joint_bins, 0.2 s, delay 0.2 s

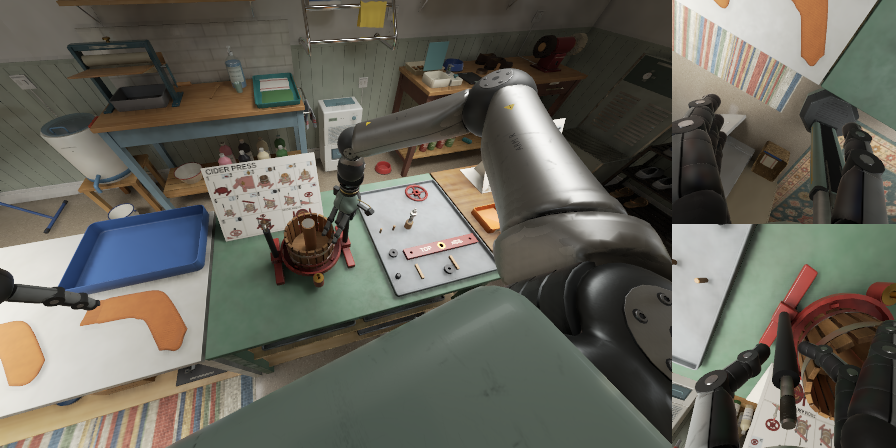R joints 100 38 -127 91 -59 8 26, 570 -257 974, 0 1 -100, -45 89 1, 30, tips 0 -24 144, 23 97 134, 0 23 147, -23 94 136. L joints -19 135 25 128 -74 28 -108, 406 387 1218, -6 20 -98, 24 -95 -21, 126, tips 0 76 145, 23 -74 147, 0 -74 147, -23 -74 147. Torso joints 874. Base. Head -24 52. Camera 139 -15 1593, 55 -26 -79, -41 -91 1

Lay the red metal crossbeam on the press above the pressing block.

145 131 127 137 120 137 132 72 128 128 128 128 129 127 128 128 128 128 129 127 129 128 128 128 127 129 127 255 128 128 128 128 128 128 128 128 128 128 128 128 126 128 128 128 128 128
